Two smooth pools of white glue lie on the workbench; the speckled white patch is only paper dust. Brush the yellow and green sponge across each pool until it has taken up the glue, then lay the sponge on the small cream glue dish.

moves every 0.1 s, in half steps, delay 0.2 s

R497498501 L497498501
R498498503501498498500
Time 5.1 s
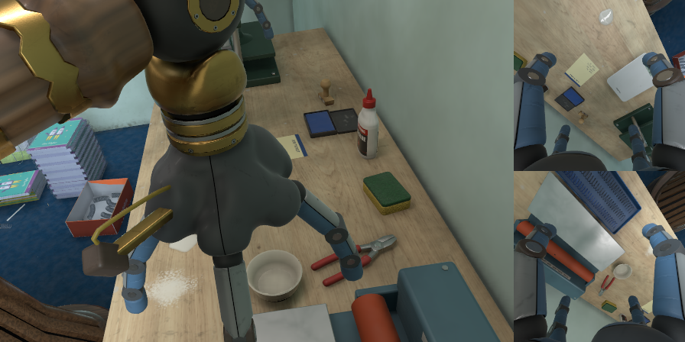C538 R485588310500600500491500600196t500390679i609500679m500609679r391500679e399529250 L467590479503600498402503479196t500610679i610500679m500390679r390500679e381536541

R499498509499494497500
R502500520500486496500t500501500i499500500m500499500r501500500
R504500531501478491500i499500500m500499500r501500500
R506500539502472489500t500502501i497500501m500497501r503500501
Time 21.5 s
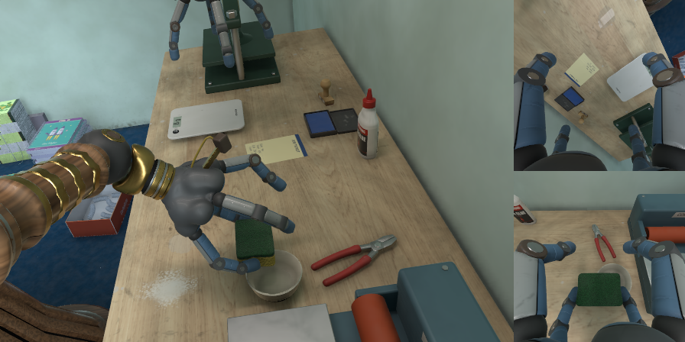C538 R490631367578563505460555427121t500430679i570500679m500570680r429500680e417543272 L467590479503600498402503479196t500610679i610500679m500390679r390500679e381536541

R512524481
R503520492e496524500
R498512499e497520501
Re501508503
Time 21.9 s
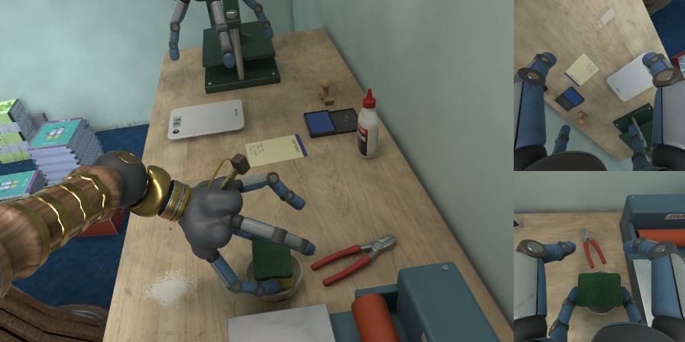C538 R493636364578562505460555427121t500430679i570500679m500570679r430500679e415546269 L467590479503600498402503479196t500610679i610500679m500390679r390500679e381536541

hold
hold
hold
hold
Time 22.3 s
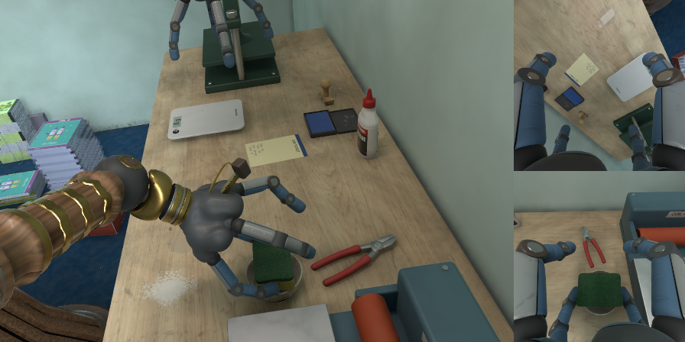C538 R493636364578562505460555427121t500430679i570500679m500570679r430500679e414547269 L467590479503600498402503479196t500610679i610500679m500390679r390500679e381535541

Rr502502500
hold
hold
R499496502t500497501i502500500m498500500r500502500
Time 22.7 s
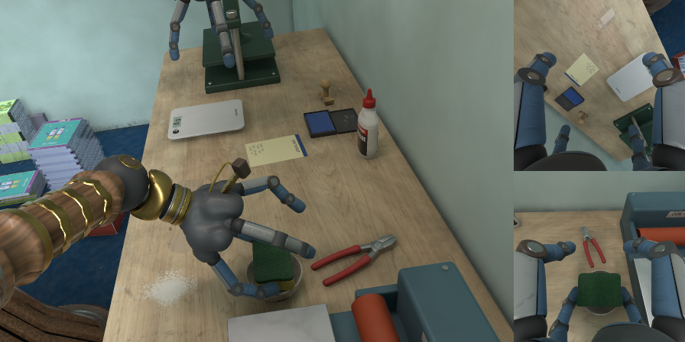C538 R493636364578562505460555427121t500430679i570500679m500570679r430500679e414547269 L467590479503600498402503479196t500610679i610500679m500390679r390500679e381536541

R500496500t500497501i503500500m498501500r499502500
R501494498t500495500i505500500m498504500r496502499
R501494498t500498500i503500500
R500494500t500495500i506500500m498506500r494502500
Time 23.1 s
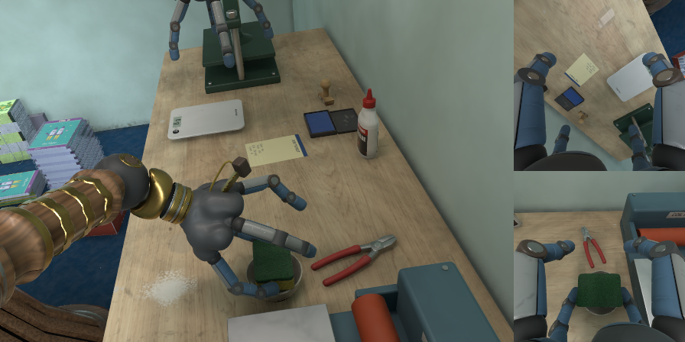C538 R493635364578562505460555427127t500426679i573500679m500573679r426500679e415546269 L467590479503600498402503479196t500610679i610500679m500390679r390500679e381536541

R500494500t500497500i503500500r497502500
R500496500t500494500i506500500m499507500r493501500
R503496499t500497500r496500500
Rt500494500i507500500m500508500r492500500
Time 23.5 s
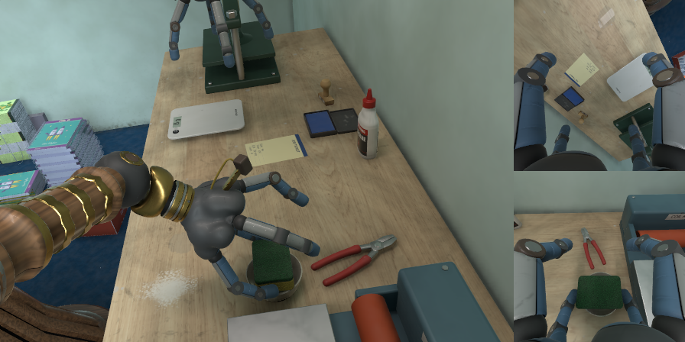C538 R494634364578562505460555427139t500422679i578500679m499580679r420502679e415545269 L467590479503600498402503479196t500610679i610500679m500390679r390500679e381536541

R500494500t500497500i503500500m501503500r498499500
R500494500t500494500i506500500m501504500r496498500
R498492499t500498500i502500500m501500500r500498500
R489486498t500495500i506500500m501503500r496499501
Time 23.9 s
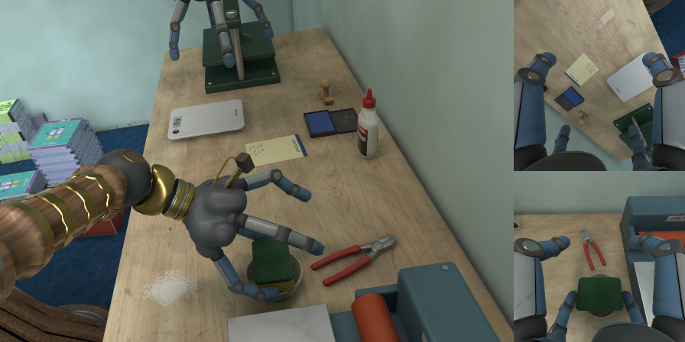C538 R495633364578562505460555427152t500415679i585500679m499586679r414500679e415545270 L467590479503600498402503479196t500610679i610500679m500390679r390500679e381536541

R481478497501500503500t500498499i502500499m501501499r499500500
R467462496500500504500t500494500i506500500m500505500r495500500
R453444496500500504500t500498500i502500500m500502500r498500500
R444436498500502507500t500494500i507500500m500506500r493500500
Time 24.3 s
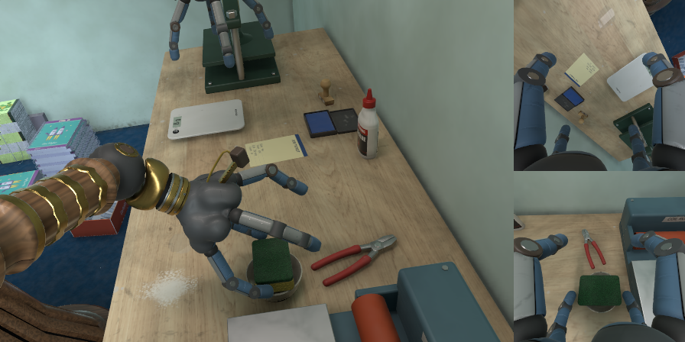C538 R489627364577564505459554427160t500410679i589500679m500589679r411500679e414541268 L467590479503600498402503479196t500610679i610500679m500390679r390500679e381536541

R443434497500502507500t500499500i501500500m500501500r498500500
R443434497498500506500t500494500i506500500m500506500r494500500
R447440497498500506500t500499500i501500500m500502500r499500500
R462454497500500504500t500495500i505500500m500506500r495500500
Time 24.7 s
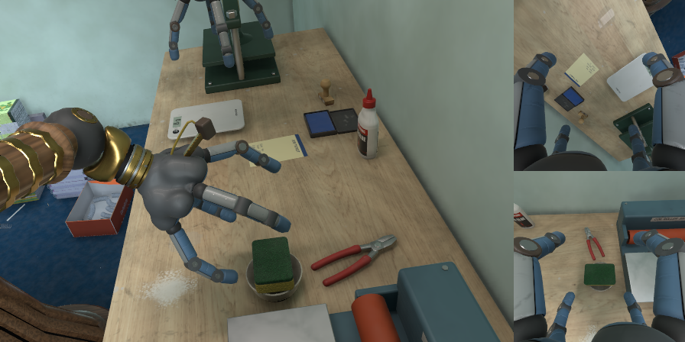C538 R478615363574567505457553427166t500407679i593500679m500592679r407500679e412529264 L467590479503600498402503479196t500610679i610500679m500390679r390500679e381536541

R476472497500500504500
R488486500m500503500
hold
hold
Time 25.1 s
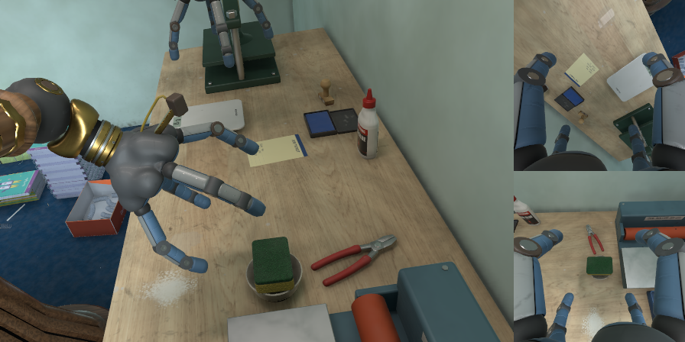C538 R472608363572569505455551426176t500402679i597500679m500598679r403500679e411523262 L467590479503600498402503479196t500610679i610500679m500390679r390500679e381536541

hold
R497498498
hold
hold
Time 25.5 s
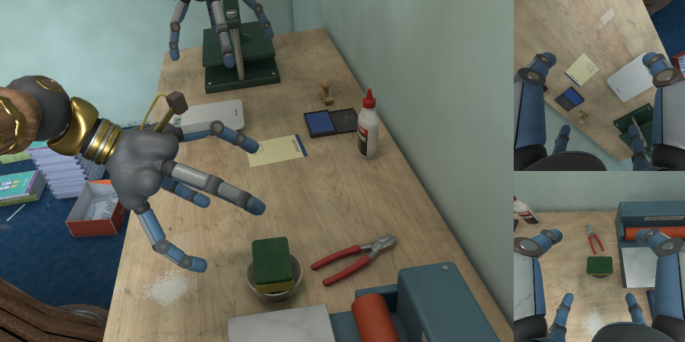C538 R472608363572569504455551426177t500402679i597500679m500598679r403500679e411523262 L467590479503600498402503479196t500610679i610500679m500390679r390500679e381536541

hold
hold
hold
hold
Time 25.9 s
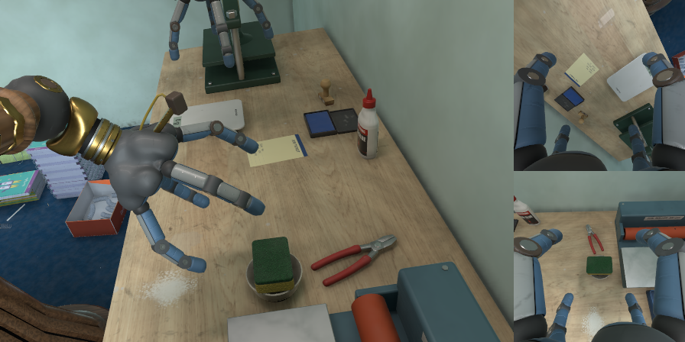C538 R472608363572569504455551426177t500402679i597500679m500598679r403500679e411523262 L467590479503600498402503479196t500610679i610500679m500390679r390500679e381536541

hold
hold
hold
hold
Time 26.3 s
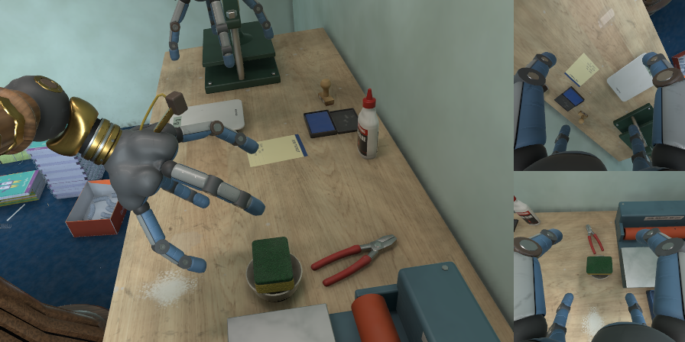C538 R472608363572569504455551426177t500402679i597500679m500598679r403500679e411523262 L467590479503600498402503479196t500610679i610500679m500390679r390500679e381536541

hold
hold
hold
hold
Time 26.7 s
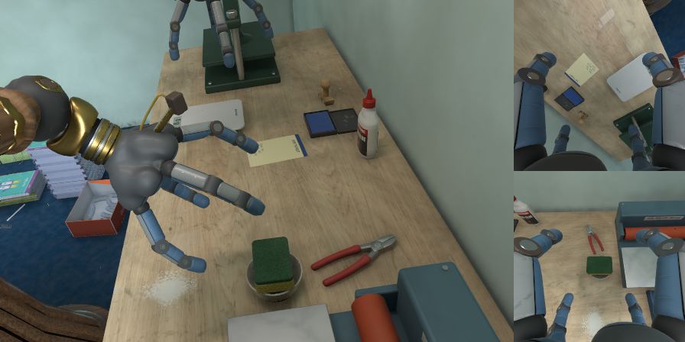C538 R472608363572569504455551426177t500402679i597500679m500598679r403500679e411523262 L467590479503600498402503479196t500610679i610500679m500390679r390500679e381536541

done
